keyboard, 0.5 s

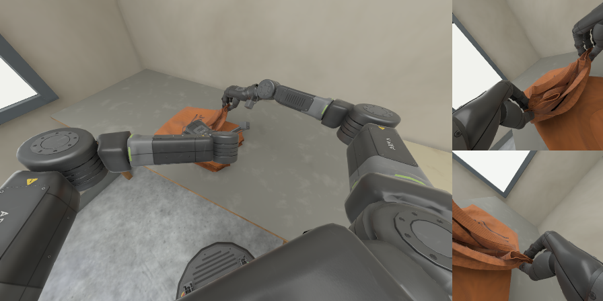R 5 414 604, -36 91 23, -76 -43 49, 2, tips 17 34 125, 21 53 126, 8 49 126, -12 47 122, -28 49 109. L -95 414 399, -22 90 38, 62 43 -66, 1, tips 14 -37 124, 20 -55 126, 5 -52 126, -13 -47 121, -28 -49 110. Base. Head -22 48. Camera 575, 1 77 64, 100 -1 0

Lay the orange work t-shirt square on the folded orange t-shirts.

R> d4 f6 s3 x1 L> d4 f5 s2 i1 j1 x1
